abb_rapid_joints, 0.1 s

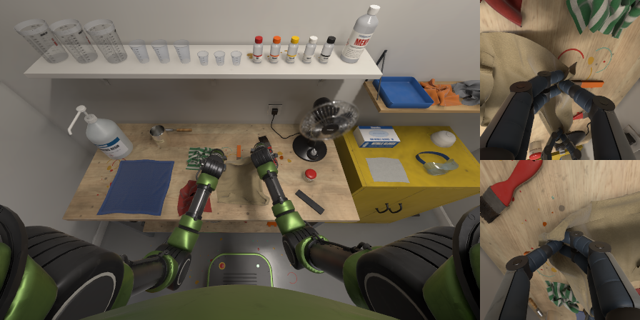R joints -17 9 86 -24 -46 -145, 619 -92 1007, 23 3 -97, -97 13 -22, 0, tips 0 -5 145, 12 4 146, -12 5 147. L joints -17 0 96 -20 -43 -148, 581 93 1018, 28 -9 -96, 96 8 27, 0, tips 0 7 145, 12 -3 147, -12 -4 147. Torso joints 845. Base. Head 0 58. Camera 103 0 1836, 53 0 -85, 0 -100 0
T_ROB_R: MoveAbsJ [-17.5,8.6,85.7,-24.3,-46.0,-144.9], vmax, fine, tool0;
T_ROB_R: g_MoveTo 0.0;
T_ROB_R: Set_thumb [0.0,-5.4,144.6];
T_ROB_R: Set_index [11.5,4.0,146.4];
T_ROB_R: Set_middle [-11.5,4.7,146.7];
T_ROB_L: MoveAbsJ [-17.3,0.5,95.9,-20.1,-42.9,-148.5], vmax, fine, tool0;
T_ROB_L: g_MoveTo 0.0;
T_ROB_L: Set_thumb [0.0,6.9,145.0];
T_ROB_L: Set_index [11.5,-3.2,146.6];
T_ROB_L: Set_middle [-11.5,-3.5,147.1];
Set_torso [845.0];
Set_base [0.0,0.0,0.0];
Set_head [0.0,58.0];

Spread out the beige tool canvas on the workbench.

T_ROB_R: MoveAbsJ [-16.8,2.4,95.3,-24.6,-45.0,-145.4], vmax, fine, tool0;
T_ROB_R: g_MoveTo 0.2;
T_ROB_R: Set_thumb [0.0,25.0,123.4];
T_ROB_R: Set_index [11.5,-21.4,131.8];
T_ROB_R: Set_middle [-11.5,-22.0,131.0];
T_ROB_L: MoveAbsJ [-19.8,-1.4,99.4,-25.2,-43.9,-144.3], vmax, fine, tool0;
T_ROB_L: Set_thumb [0.0,-24.3,123.6];
T_ROB_L: Set_index [11.5,22.2,131.0];
T_ROB_L: Set_middle [-11.5,23.8,130.6];
